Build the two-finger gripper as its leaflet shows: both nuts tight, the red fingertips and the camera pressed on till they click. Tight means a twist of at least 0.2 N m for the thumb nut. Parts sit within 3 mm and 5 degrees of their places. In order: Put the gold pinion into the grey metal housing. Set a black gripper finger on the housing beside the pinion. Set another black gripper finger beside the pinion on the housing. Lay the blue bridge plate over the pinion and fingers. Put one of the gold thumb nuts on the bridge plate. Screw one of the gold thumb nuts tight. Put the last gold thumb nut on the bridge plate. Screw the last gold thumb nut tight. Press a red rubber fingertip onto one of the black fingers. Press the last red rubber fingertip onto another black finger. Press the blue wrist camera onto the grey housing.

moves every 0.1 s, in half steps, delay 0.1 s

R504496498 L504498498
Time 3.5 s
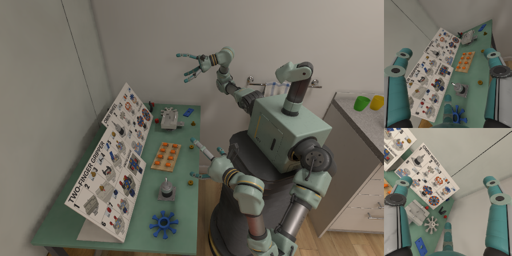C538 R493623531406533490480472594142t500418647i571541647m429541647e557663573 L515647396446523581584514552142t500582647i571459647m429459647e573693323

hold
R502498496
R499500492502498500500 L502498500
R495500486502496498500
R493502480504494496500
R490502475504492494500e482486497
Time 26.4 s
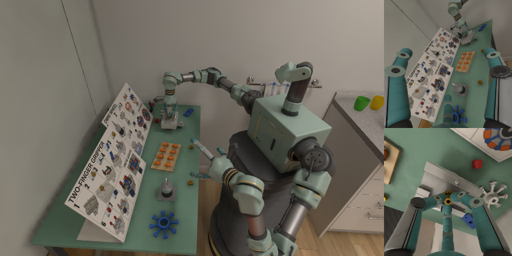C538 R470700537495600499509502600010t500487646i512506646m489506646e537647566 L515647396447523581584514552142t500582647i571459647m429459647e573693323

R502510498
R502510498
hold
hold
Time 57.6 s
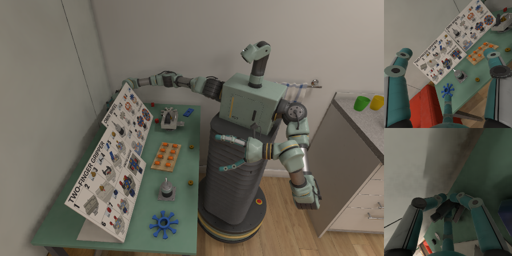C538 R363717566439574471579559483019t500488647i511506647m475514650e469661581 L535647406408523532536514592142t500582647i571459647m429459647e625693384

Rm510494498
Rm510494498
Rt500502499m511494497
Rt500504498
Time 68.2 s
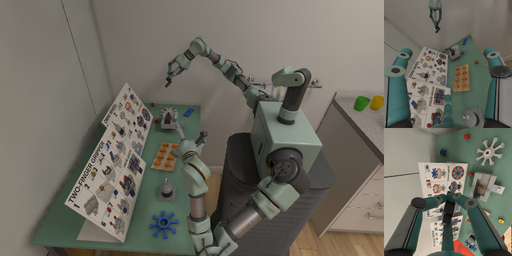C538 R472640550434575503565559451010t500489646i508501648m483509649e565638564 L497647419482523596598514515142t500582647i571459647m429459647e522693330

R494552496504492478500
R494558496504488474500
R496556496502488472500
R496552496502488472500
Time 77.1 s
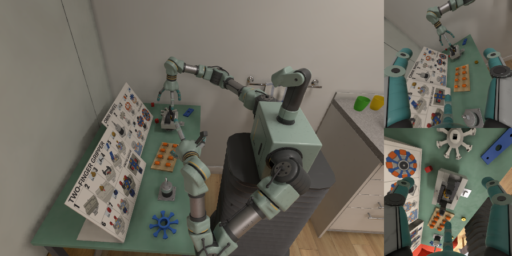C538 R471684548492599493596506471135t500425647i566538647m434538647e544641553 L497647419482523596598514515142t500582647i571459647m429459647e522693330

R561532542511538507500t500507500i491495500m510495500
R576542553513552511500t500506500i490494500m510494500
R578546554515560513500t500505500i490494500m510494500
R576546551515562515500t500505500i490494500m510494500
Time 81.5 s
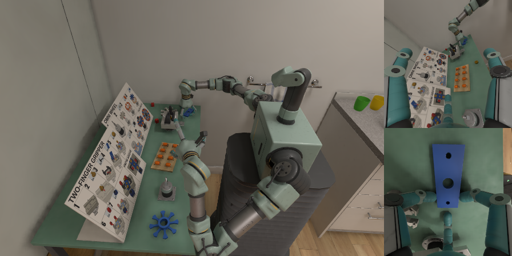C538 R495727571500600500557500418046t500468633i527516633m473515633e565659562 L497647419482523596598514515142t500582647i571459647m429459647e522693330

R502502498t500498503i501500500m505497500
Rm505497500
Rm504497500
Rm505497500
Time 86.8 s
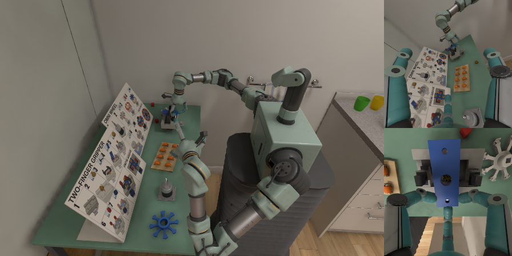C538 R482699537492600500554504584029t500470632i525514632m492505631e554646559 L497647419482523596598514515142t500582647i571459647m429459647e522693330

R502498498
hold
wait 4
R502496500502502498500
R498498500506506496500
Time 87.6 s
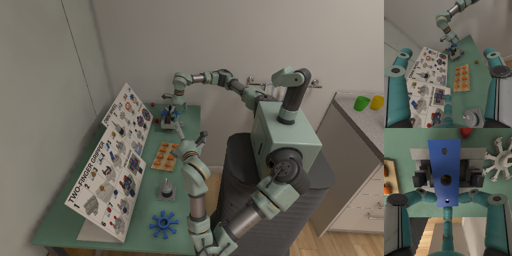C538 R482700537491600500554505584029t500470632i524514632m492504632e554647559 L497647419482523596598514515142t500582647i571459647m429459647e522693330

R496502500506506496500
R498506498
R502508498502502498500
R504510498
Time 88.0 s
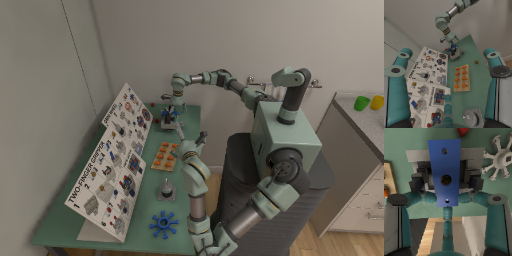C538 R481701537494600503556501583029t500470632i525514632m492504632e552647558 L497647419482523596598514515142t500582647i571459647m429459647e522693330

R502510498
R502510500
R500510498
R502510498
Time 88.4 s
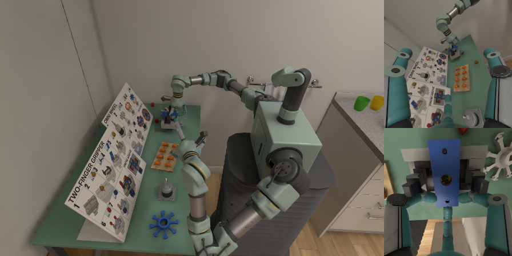C538 R482703537495600503557500582029t500470632i525514632m492504632e552648558 L497647419482523596598514515142t500582647i571459647m429459647e522693330

R502510498
R502510498
R502510498
R502510498
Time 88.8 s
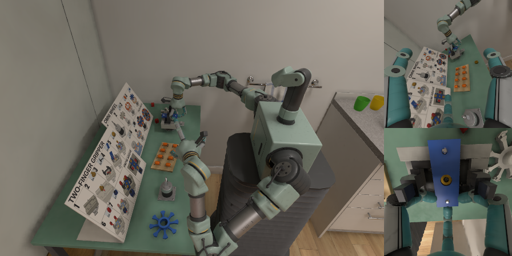C538 R482706537495600503557500582029t500470632i525514632m492504632e552649558 L497647419482523596598514515142t500582647i571459647m429459647e522693330

R502506498
R502502498
hold
hold
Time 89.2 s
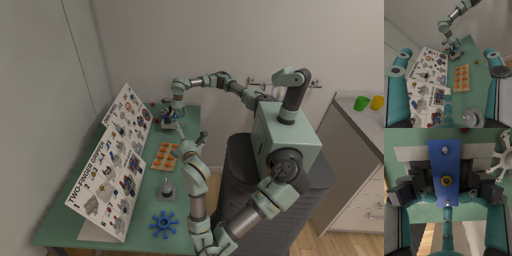C538 R482707537494600503557501582029t500470632i525514632m492504632e552649558 L497647419482523596598514515142t500582647i571459647m429459647e522693330

Rt500504499i494493496m500499500
R502496498t500500501i499500500m501500500
Rt500499501i501501500m499501500
R502494498t500497504i503501500m497501500
R502494498t500496506i503501502m496502500
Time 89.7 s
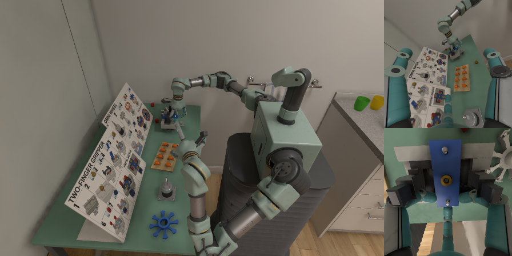C538 R482707537494600503557501582030t500469632i525515633m492505632e552649558 L497647419482523596598514515142t500582647i571459647m429459647e522693330

R502492500t500493509i507503506m490506500
R502496500t500491509m483510501
Rt500490507i502501502m482510504
Rt500491504i499499499
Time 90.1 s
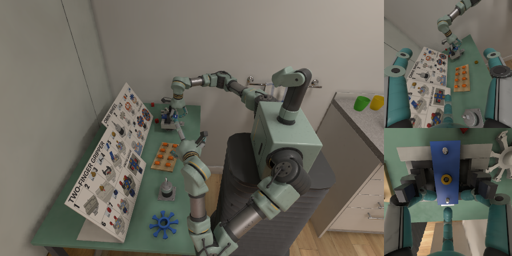C538 R482706537494600503557501582043t500468638i532518638m482510632e552649558 L497647419482523596598514515142t500582647i571459647m429459647e522693330

Rt500491502i498499498
Rt500490502m498502501
Rt500492500
Rt500491501
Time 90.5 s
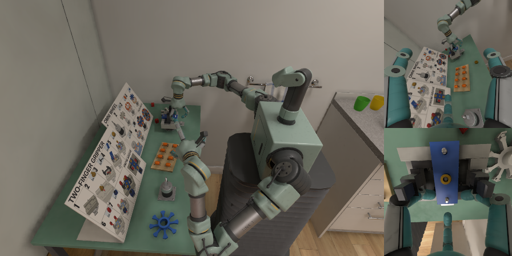C538 R482705537494600503557501582053t500465639i530518636m470517636e552649558 L497647419482523596598514515142t500582647i571459647m429459647e522693330

R502504496t500493501
R506494496
R508482495t500496502
R514458497t500498501
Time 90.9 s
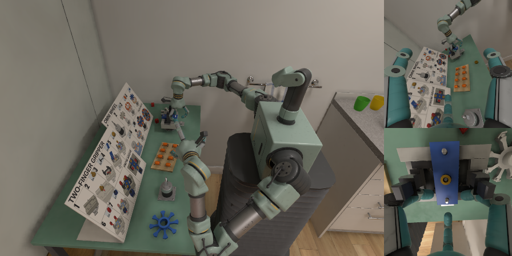C538 R482706537494600503557501582056t500461638i530518636m470517636e552649558 L497647419482523596598514515142t500582647i571459647m429459647e522693330

R518436497t500501502
R520432497t500504501
R518440497t500504499
R512458499t500505496
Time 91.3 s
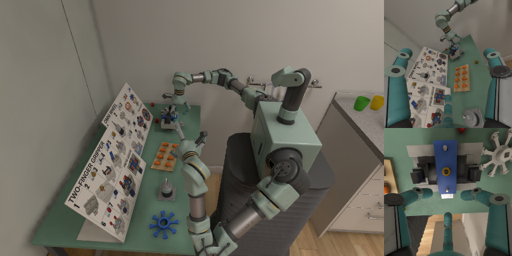C538 R484697537494600503557501582057t500460640i530518636m470517636e554645559 L497647419482523596598514515142t500582647i571459647m429459647e522693330

R508472499
Rt500502498
R504492498
hold
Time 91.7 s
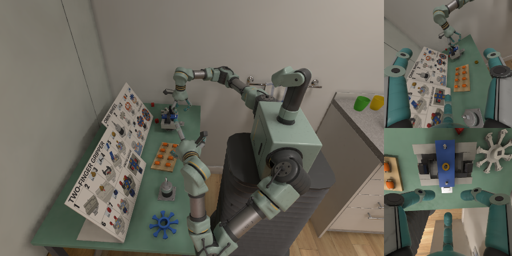C538 R485692537494600503557501582054t500465636i530518636m470517636e554642559 L497647419482523596598514515142t500582647i571459647m429459647e522693330

hold
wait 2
Rt500494504i505503504m494503504
Rt500482510i518510511m482510511
Rt500464511i531518512m469518512
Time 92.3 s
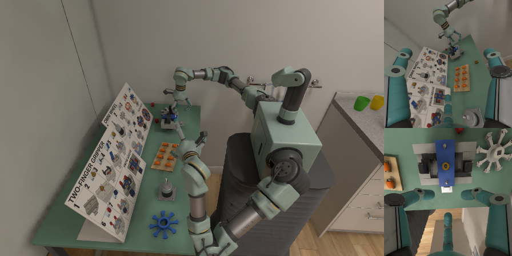C538 R486691537495600503557500582060t500461639i533519639m467519638e554642559 L497647419482523596598514515142t500582647i571459647m429459647e522693330

Rt500465507i530517507m470517507
Rt500472500i524514500m476514500
hold
hold
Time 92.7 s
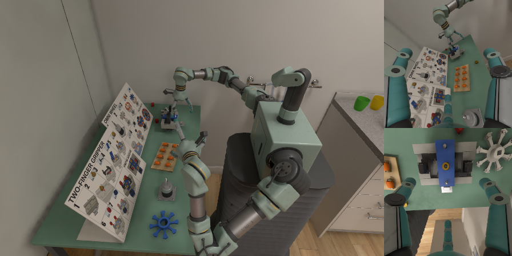C538 R486691537495600503557500582140t500421648i567539648m433539648e554642559 L497647419482523596598514515142t500582647i571459647m429459647e522693330

Rt500497499
Rt500499500
R504498496500498500500t500506501i497498500m504498500
R509500483498492502500t500514500i490494500m510494500
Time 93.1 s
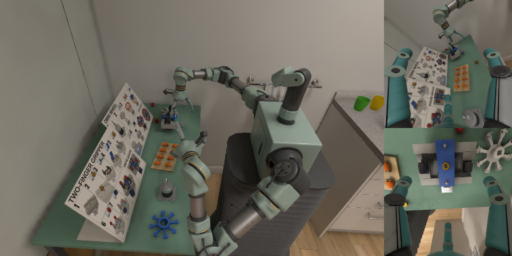C538 R486691537495600503557500582142t500417646i571541647m430541647e554642559 L497647419482523596598514515142t500582647i571459647m429459647e522693330

R518506469496480504500t500512500m510494500
R532512446493458511500t500509499i492495499m509494499
R543516429489438515500t500506499i492495499m509495499
R547518422489428519500t500505500i491495500m510494500
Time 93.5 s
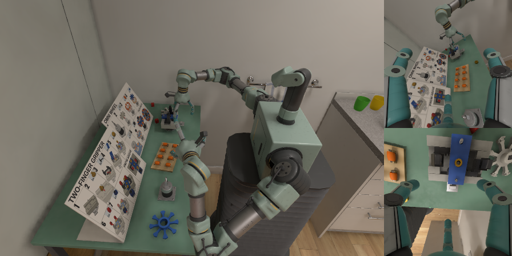C538 R489693530491600499542505591120t500432647i559534647m442533647e557643560 L497647419482523596598514515142t500582647i571459647m429459647e522693330

R545516425489424521500t500505500i490494500m511494500
R541516429492424525500t500506500i490494500m511494500
R539516431494424527500t500508500i490494500m511494500
R541518431496426528500t500508500i490494500m511494500
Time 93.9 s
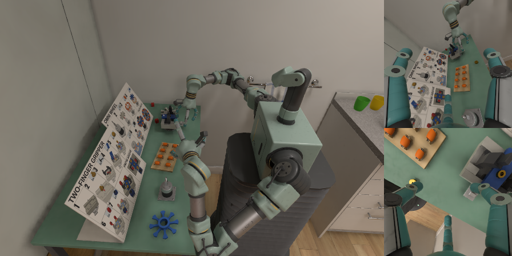C538 R496696518482598488501512599099t500438647i549528647m453527646e565646564 L497647419482523596598514515142t500582647i571459647m429459647e522693330

R541516431496426530500t500508500i490494500m511494500
R543518429498428534500t500508500i490494500m510494500
R543518427500430534500t500509500i489494500m510494500
R541518429502440532500t500511500i489494500m510494500
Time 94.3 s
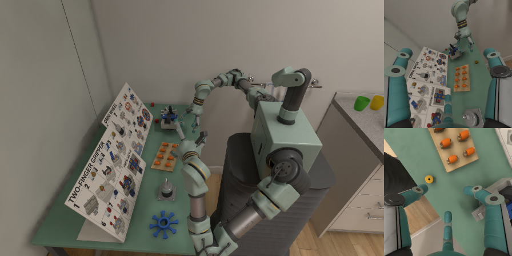C538 R503700504470592474449508586071t500449647i536520647m467519646e572648566 L497647419482523596598514515142t500582647i571459647m429459647e522693330

R536514437502450526500t500512500i489494500m509494500
R528510450501466520500t500512500i495497500m504498500
R521506464501478514500t500512500i495497500m504498500
R513502481t500512500i497498500
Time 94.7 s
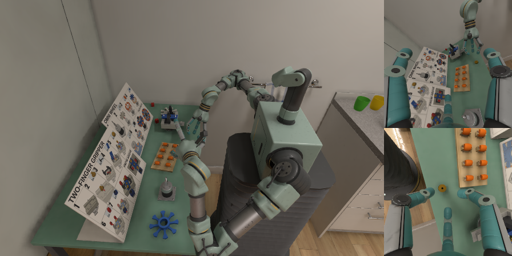C538 R509703493465587466426496567047t500464647i526515647m475514647e576650566 L497647419482523596598514515142t500582647i571459647m429459647e522693330

R505500492t500502499i493496498m506497498
Rt500502500i498499500m501499500
Rt500503499i496498499m503498499
Rt500510498i491495497m508495497
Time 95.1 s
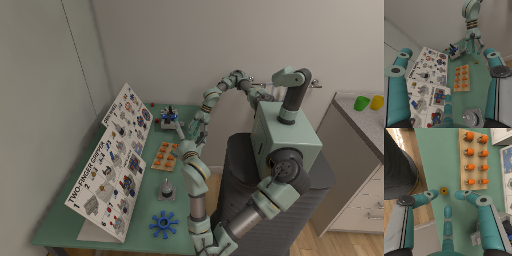C538 R510704492464587465424495565036t500470646i521512646m479512646e576650566 L497647419482523596598514515142t500582647i571459647m429459647e522693330

Rt500501500i501501500m499500500
Rt500500501m496502501
hold
Ri503502501
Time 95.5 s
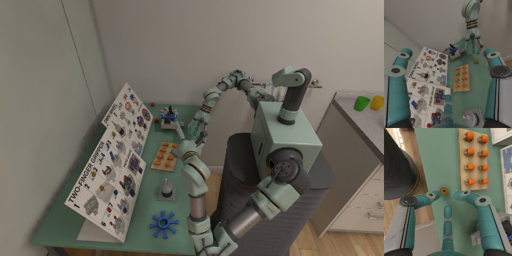C538 R510704492464587465424495565033t500474646i520512646m479512646e576650566 L497647419482523596598514515142t500582647i571459647m429459647e522693330

Rm499501501
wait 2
R498506494508500493500
R493516490515500485500
R487528485524500474500
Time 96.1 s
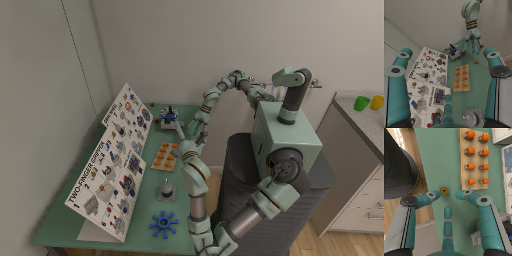C538 R510704492465587466424495565036t500474647i522513646m477513647e575650566 L497647419482523596598514515142t500582647i571459647m429459647e522693330

R485532483532500466500
R485534483537500461500
R487536483539500461500
R489542485534500467500
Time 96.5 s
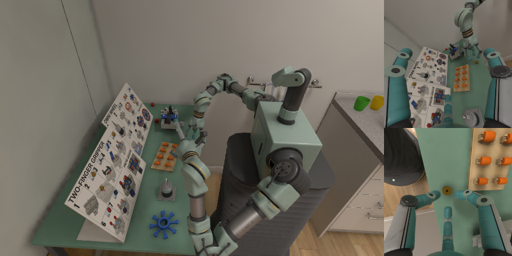C538 R507711490486598485423499564036t500474647i522513646m477513647e556653559 L497647419482523596598513515142t500582647i571459647m429459647e522693330

R493546488526500476500
R497544492515500487500
R500538496
R502528498
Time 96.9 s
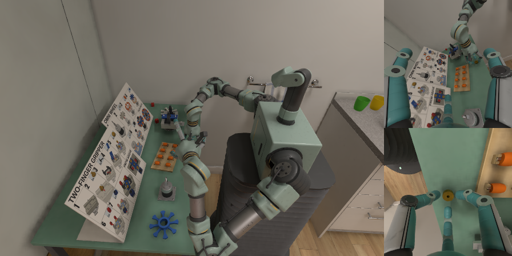C538 R506719488500600499423500564036t500474647i522513646m477513647e540655550 L497647419482523596598514515142t500582647i571459647m429459647e522693330

R502518500
R502508500
hold
hold
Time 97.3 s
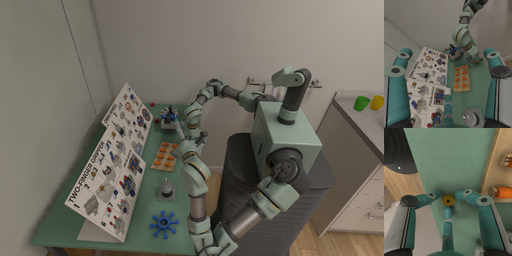C538 R506723488500600500423500564036t500474647i522513646m477513647e540657549 L497647419482523596598514515142t500582647i571459647m429459647e522693330

hold
Rt500505500i496498500m505497500
hold
Rt500505500i496497500m505497500
Rt500505500i496497500m505497500
Rt500505500i496497500m505497500
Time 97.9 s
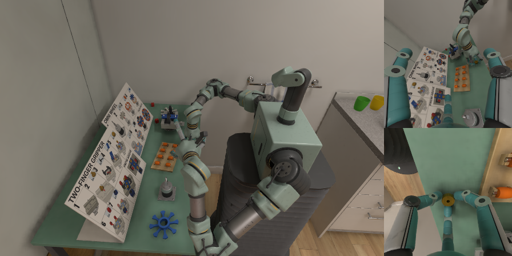C538 R506723488500600500423500564027t500479647i519511647m482511647e540657549 L497647419482523596598514515142t500582647i571459647m429459647e522693330

Rt500505500i496498500m505497500
Rt500502499i497498499m503498498
Rt500505497i493496496m507496496
Rt500508495i489493493m511494493
